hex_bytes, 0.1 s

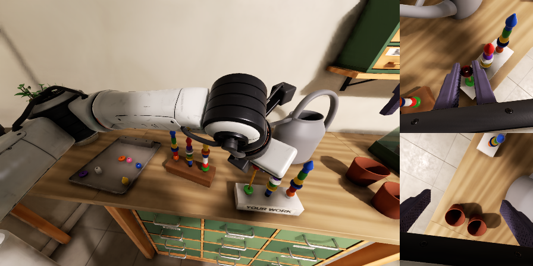R 418 120 192, 0 100 0, -24 0 97, 128. L 153 268 242, 45 79 42, 69 0 -73, 21. Base. Head 6 35. Camera 448, 0 57 82, 100 0 0

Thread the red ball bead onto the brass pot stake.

8008008008008008000007BF7FE856800800800FF1800800800800800
